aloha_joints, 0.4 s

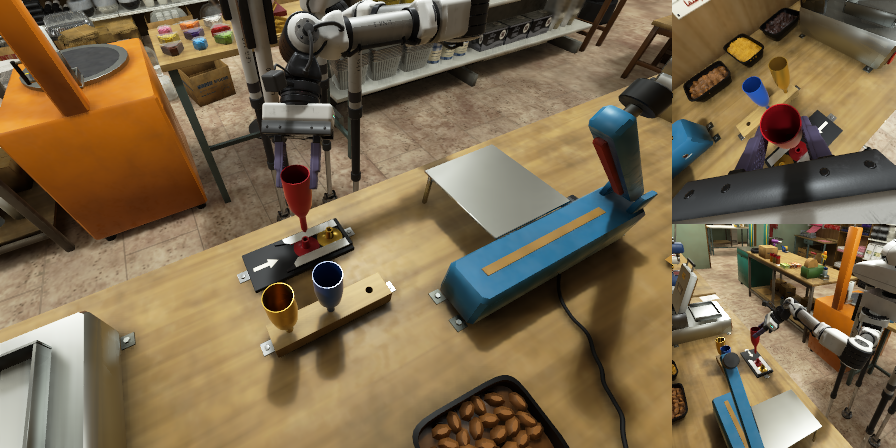R joints -31 102 79 122 115 71 -65, 713 -298 212, 61 -39 -69, -55 -84 -1, 44. Torso joints 638. Base. Camera 1094 -413 572, -57 28 -77, 46 88 -3
[-0.536, 1.775, 1.379, 2.122, 2.015, 1.238, -1.138, 0.40, 0.638, 0.000, 0.000, 0.000]

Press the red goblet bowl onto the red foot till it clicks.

[-0.541, 1.739, 1.438, 2.191, 2.111, 1.241, -1.216, 0.31, 0.638, 0.000, 0.000, 0.000]
